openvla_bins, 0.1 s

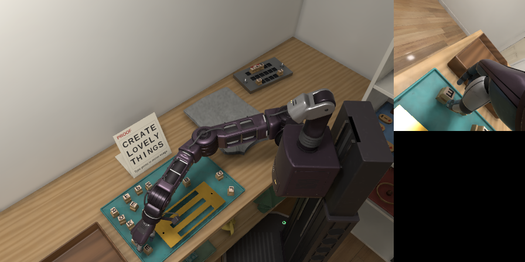R -173 391 1221, -1 64 77, -64 59 -50, 22, tips 13 16 105, 13 63 105, 5 37 62, -8 34 55, -18 32 50. Base. Camera 1246, 1 -65 -76

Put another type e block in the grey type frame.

128 128 128 128 128 128 68 128 128 128 128 128 128 128 128 128 128 128 128 128 128 128 128 128 128
